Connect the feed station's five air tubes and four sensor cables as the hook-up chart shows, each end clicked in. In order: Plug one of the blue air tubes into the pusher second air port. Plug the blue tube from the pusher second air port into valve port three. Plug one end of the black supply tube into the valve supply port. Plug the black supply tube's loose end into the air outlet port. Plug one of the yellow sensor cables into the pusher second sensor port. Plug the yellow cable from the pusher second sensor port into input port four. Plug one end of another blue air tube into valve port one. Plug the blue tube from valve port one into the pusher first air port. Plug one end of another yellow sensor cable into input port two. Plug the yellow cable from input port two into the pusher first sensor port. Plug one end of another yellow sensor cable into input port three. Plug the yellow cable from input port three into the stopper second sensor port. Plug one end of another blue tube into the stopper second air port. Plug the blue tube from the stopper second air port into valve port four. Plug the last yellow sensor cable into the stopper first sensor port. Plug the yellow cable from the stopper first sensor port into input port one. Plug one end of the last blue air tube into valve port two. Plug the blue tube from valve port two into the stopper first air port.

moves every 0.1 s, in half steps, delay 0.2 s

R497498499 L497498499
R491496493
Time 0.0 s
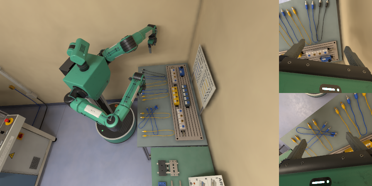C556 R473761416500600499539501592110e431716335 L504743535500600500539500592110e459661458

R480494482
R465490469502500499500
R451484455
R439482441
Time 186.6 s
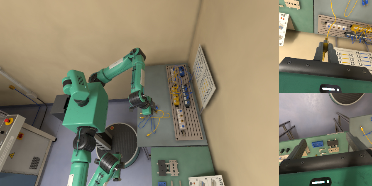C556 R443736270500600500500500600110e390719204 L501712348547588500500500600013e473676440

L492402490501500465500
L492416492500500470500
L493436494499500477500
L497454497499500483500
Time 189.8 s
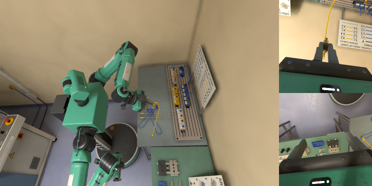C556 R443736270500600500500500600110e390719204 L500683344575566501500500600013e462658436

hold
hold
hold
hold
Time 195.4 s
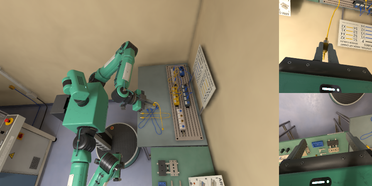C556 R443736270500600500500500600110e390719204 L500683344575566501500500600013e462658436

hold
hold
hold
hold
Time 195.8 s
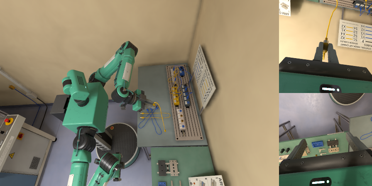C556 R443736270500600500500500600110e390719204 L500683344575566501500500600013e462658436

hold
hold
hold
hold
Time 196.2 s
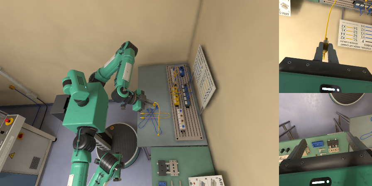C556 R443736270500600500500500600110e390719204 L500683344575566501500500600013e462658436

hold
hold
hold
hold
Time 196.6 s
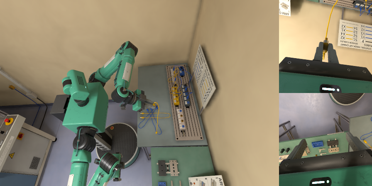C556 R443736270500600500500500600110e390719204 L500683344575566501500500600013e462658436

hold
hold
hold
hold
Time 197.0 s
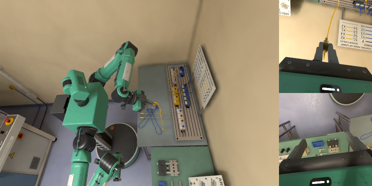C556 R443736270500600500500500600110e390719204 L500683344575566501500500600013e462658436

hold
hold
hold
hold
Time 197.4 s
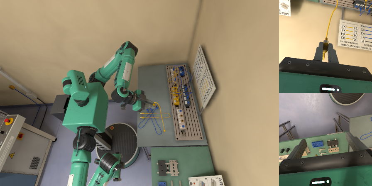C556 R443736270500600500500500600110e390719204 L500683344575566500500500600013e462658436

hold
hold
hold
hold
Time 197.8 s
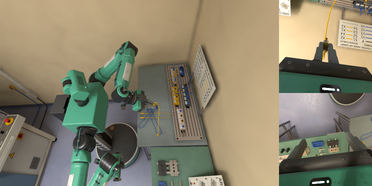C556 R443736270500600500500500600110e390719204 L500683344575566500500500600013e462658436

hold
hold
hold
hold
